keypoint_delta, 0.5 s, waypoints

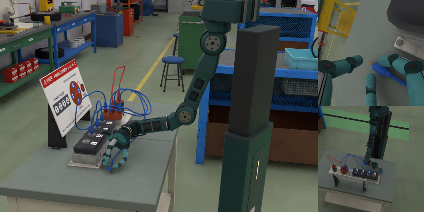R -188 772 1419, -31 56 -77, 20 83 52, 32, tips 0 -25 153, 21 12 153, -21 12 153. Base. Camera 1659, 1 34 94, 100 -3 0

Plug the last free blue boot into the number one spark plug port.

R502518499502511506497489492t500507500i495497500m505497500 B500500500
